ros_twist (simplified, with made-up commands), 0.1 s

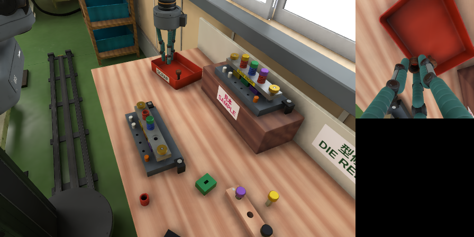R 630 207 108, -1 0 -100, 92 38 -1, 22. Base. Camera 336 -571 580, 28 65 -70, 92 -39 1

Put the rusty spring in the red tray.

twist: {linear: {x: 0.043, y: 0.082, z: -0.063}, angular: {x: -0.02, y: -0.01, z: -0.39}}
gripper: {position: 0.018}
cmd_vel: {linear: {x: 0.000, y: 0.000}, angular: {z: 0.00}}
